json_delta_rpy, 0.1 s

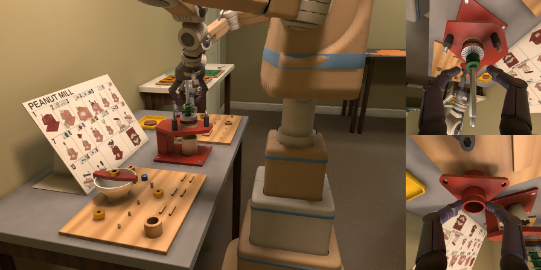R 449 -164 88, 20 37 -91, -87 49 0, 39, tips 0 -27 146, 0 29 146. L 356 25 211, 21 -38 -90, 87 50 -1, 51, tips 0 34 146, 0 -33 146. Base. Camera 64 969 478, 23 -90 -37, -97 -24 -2

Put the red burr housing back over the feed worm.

{"right": {"grip": 0.19, "thumb": {"thumb_x": 0.0, "thumb_y": 1.2, "thumb_z": -0.1}, "index": {"index_x": 0.0, "index_y": -2.0, "index_z": 0.0}}, "left": {"position": {"x": -1.1, "y": 2.7, "z": 4.2}}}
